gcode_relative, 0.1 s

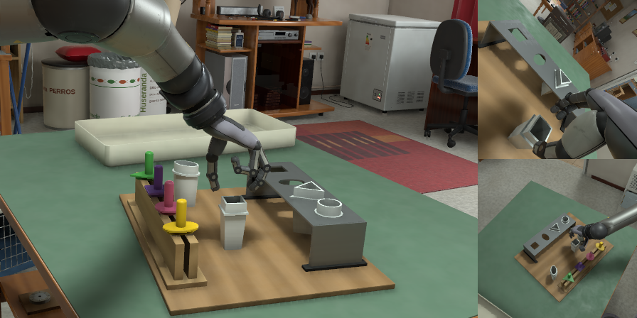R 521 -108 113, 0 0 -100, 100 -8 0, 44, tips 13 11 104, 20 68 106, 6 67 105, -9 34 56. Base. Camera 223 -959 432, 32 90 -30, 95 -32 6

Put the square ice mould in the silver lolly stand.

G91 G1 X0.8 Y0.0 Z-4.1 A0.0 B0.0 C0.0 S43.8
